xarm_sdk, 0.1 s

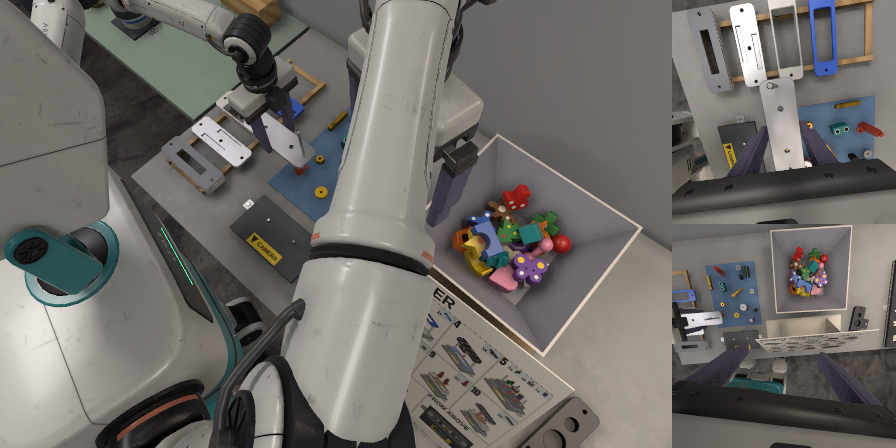R 427 -110 455, 0 0 -100, 0 -100 0, 128. L 410 257 138, 0 0 -100, 97 22 1, 58. Base. Camera 235 -312 900, 19 38 -90, 83 -56 -7
right.set_servo_cartesian([426.8, -110.2, 454.7, 180.0, 0.0, -0.1])
right.set_gripper_position(850)
left.set_servo_cartesian([410.2, 257.4, 137.6, 179.7, -0.1, 102.9])
left.set_gripper_position(382)
base.move(0.0, 0.0, 0.0)

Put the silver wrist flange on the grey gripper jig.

right.set_servo_cartesian([426.4, -110.4, 454.6, 180.0, 0.0, 0.0])
left.set_servo_cartesian([391.3, 232.8, 126.9, 179.9, 0.0, 102.8])
left.set_gripper_position(316)
base.move(-0.3, 0.0, 0.0)
